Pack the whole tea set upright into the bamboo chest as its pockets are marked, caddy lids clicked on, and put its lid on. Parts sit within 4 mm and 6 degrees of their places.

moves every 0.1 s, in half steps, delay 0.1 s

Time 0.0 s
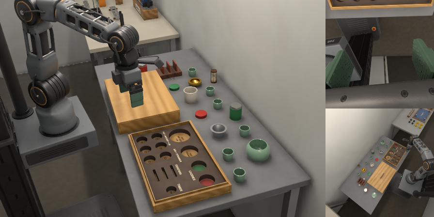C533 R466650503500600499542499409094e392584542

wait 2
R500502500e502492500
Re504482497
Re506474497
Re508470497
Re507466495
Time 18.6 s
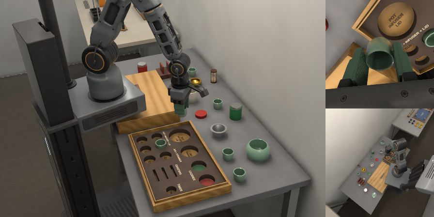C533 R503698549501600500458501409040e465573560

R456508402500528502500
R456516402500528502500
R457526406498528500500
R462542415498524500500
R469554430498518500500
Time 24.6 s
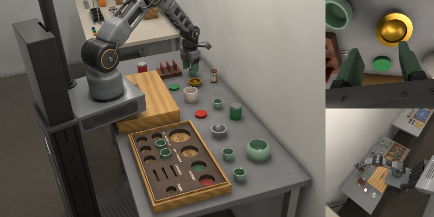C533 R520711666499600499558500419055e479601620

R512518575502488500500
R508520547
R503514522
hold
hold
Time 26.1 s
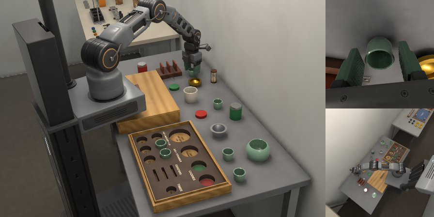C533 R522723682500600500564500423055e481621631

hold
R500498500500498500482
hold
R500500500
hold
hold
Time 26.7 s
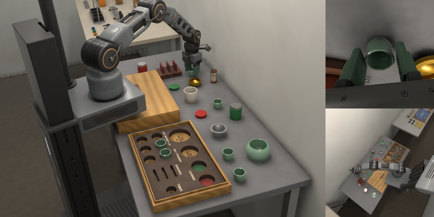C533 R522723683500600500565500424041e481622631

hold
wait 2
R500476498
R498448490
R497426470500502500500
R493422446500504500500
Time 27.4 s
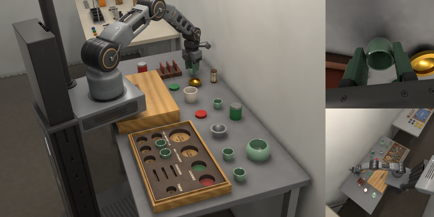C533 R522716681500600500565500424040e479613628

R490434423500506500500
R487452405500508500500
R485472395498508500500
R487482391498508500500
R486492389498508500500
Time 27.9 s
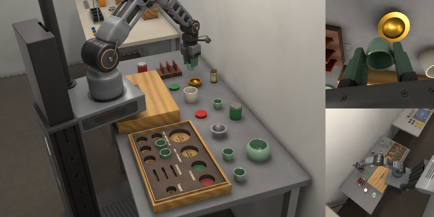C533 R520703661500600501560500420040e476595617

R484496389500508500500
R485500391500508500500
R487500391498506500500
R486500389498506500500
R484500389500508500500
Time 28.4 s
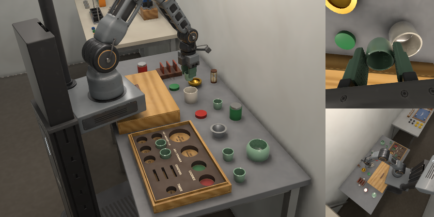C533 R516702631500600500555500416040e475584602

R485500391500508500500
R487500391498508500500
R486500389498508500500
R486500389498508500500
R485500391498506500500
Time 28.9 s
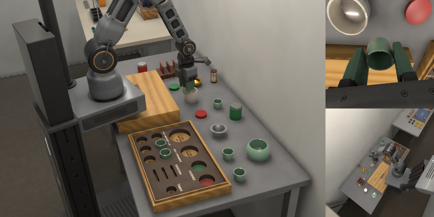C533 R512702601500600501548500412040e474578587

R483500391498506500500
R478500390500508500500
R476500390500508500500
R471500393498508500500
R463500395498508500500
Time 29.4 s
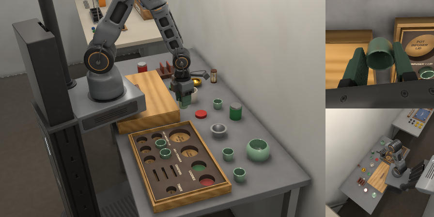C533 R506702569500600501542501409040e471575569

R455500398498508500500
R450500401498508500500
R444500404498508500500
R442500404500506500500
R442500404500506500500
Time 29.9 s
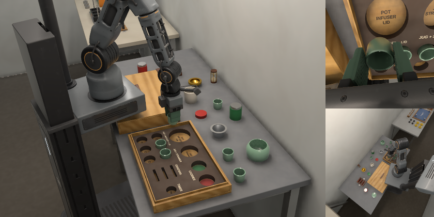C533 R493702543500600500535500406040e464574555

R440500404498508502500
R440500406498508502500
R441506408498506500500
R448526417498504500500
R459544434498504500500
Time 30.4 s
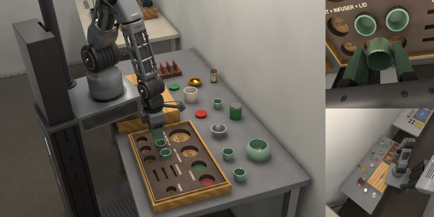C533 R478703519501600500529500404040e456576541

R478552461
R494546485
R500528498
hold
hold
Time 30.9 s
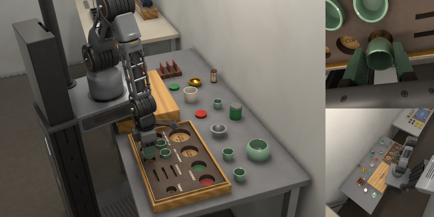C533 R474713512500600500528500404040e459582532

R502500500
R502502500
R500514498
R500524498
R500530500
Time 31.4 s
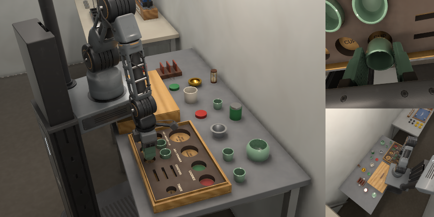C533 R474714512500600500528500404040e460583531

R500528500
R500522500
R500516500
hold
hold
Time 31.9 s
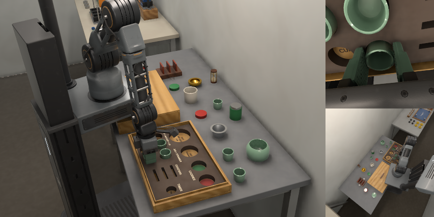C533 R474721511500600500528500404040e463589526

R500500500
hold
R500500500500500500510
hold
hold
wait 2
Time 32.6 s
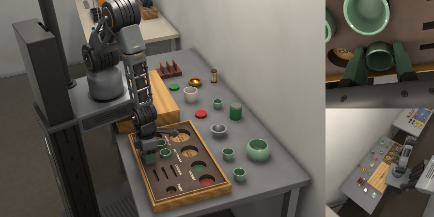C533 R474721511500600500528500404049e463589526

hold
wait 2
R502474502
R509450507
R529444530500504500500
R553450554500510502469
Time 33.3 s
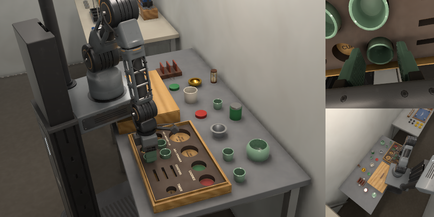C533 R474716512500600500528499404050e461585530

R570464570500518502500
R575478579502524500500
R576488583502528500500
R576494585502528500500
R571498588500528498500
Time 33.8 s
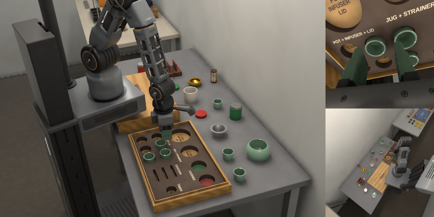C533 R491707530499600500511500401039e467578547

R562500593500528498500
R551502601502530500500
R537502607502530500500
R520502610502528500500
R504500613502528500500
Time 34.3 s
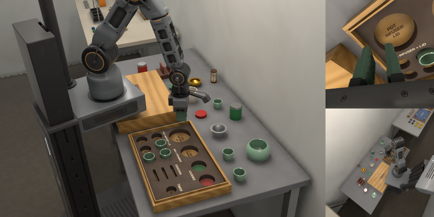C533 R506707556500600499485499401019e475579563

R492500613502530500500
R487500611500528500500
R484502614500528500500
R480502615502530500500
R480502613502530500500
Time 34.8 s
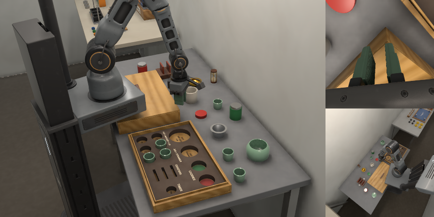C533 R504707589500600499458499409019e474578584

R479502611502528500500
R480502613502528500500
R480500613500530500500
R480500613500530500500
R482502612502528500500
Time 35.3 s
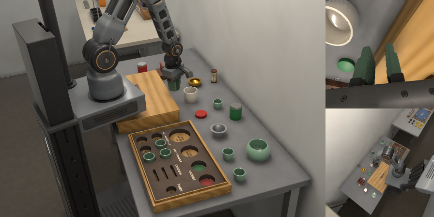C533 R498707615500600499437500422019e470579598

R482502612502528502500
R479502611502528502500
R479502611502528500500
R480502613500530500500
R482500614500530500500
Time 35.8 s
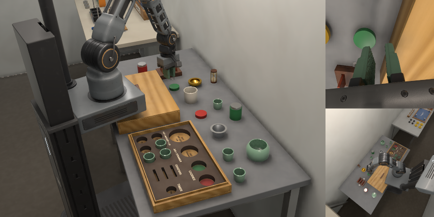C533 R493707645500600500419500441019e466584612

R482500612502528500500
R479502611502528502500
R479502611502528502500
R481502608500524500500
R482500600500518500500
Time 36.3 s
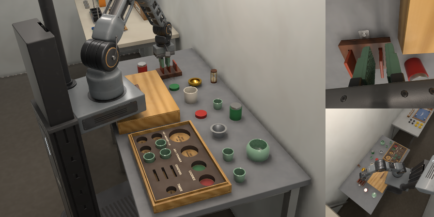C533 R486707678500600500406500466019e460595629

R486500579
R490500554502504500500
R496500527
R499500508
hold
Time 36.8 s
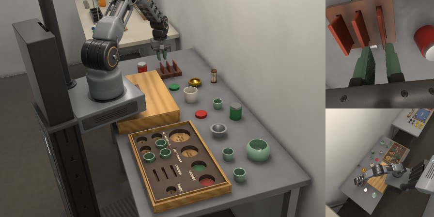C533 R483707693500600500404500473019e459602634

hold
R497510484
R495522470
R498536472500502500500
R499542484
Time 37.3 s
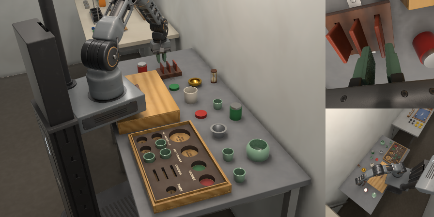C533 R483710689500600500404500473019e459601634

R499540492
R500526498
R500514500
hold
hold
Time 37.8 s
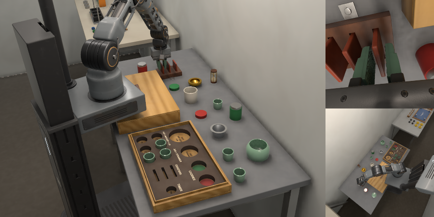C533 R483718688500600500404500474019e460605636

R500498500500500500486
hold
hold
hold
hold
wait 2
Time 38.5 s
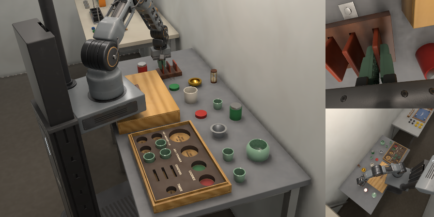C533 R483718688500600500404500474006e460605636

hold
R500476500
R501448496
R504428475
R506424448
R510436423
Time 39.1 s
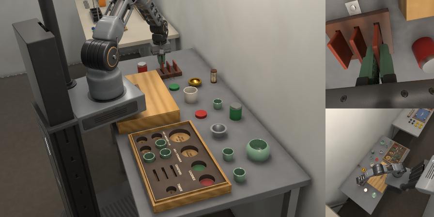C533 R483706684500600500404500474006e459594629

R515456404
R516474396
R517484392
R517494390
R516498388
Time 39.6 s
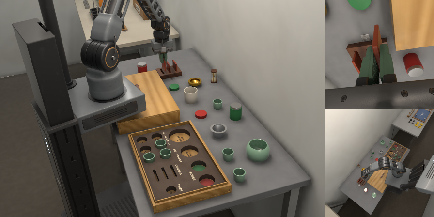C533 R487697658500600500404500474006e459580612

R516500388
R517500390
R517500390
R517500390
R517500390
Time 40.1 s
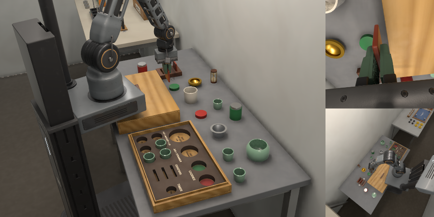C533 R492697632500600500404500474006e460575601

R517502390
R517502390
R515500390
R515500390
R515500388500498500500
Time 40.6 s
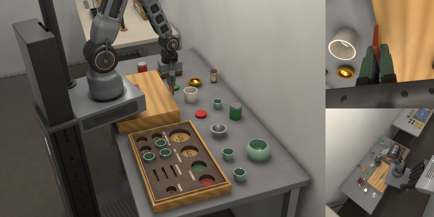C533 R496697600500600500404500474006e462571584

R515500388
R510500387
R504500388
R500500387
R498502387
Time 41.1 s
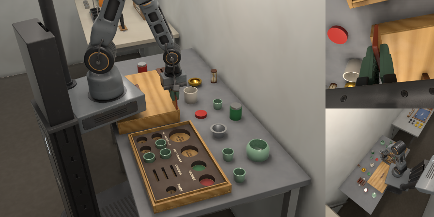C533 R499697570500600501404500473006e462571570

R496502387
R492500388
R490500386
R490500386
R490502388
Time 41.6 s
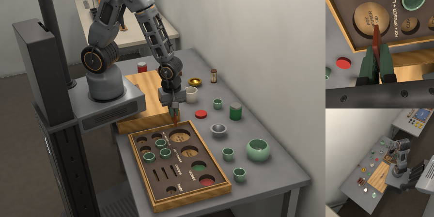C533 R497697541500600501404500473006e462573556

R490502386
R488504386
R490510386
R491518390
R490530398
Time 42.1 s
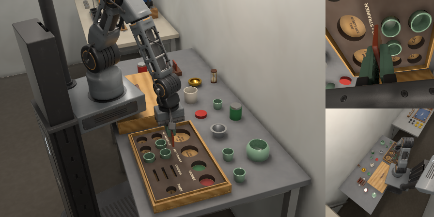C533 R494698511500600501404500473006e462578541

R492542410
R494546438
R499544468
R500526490498498498500
hold
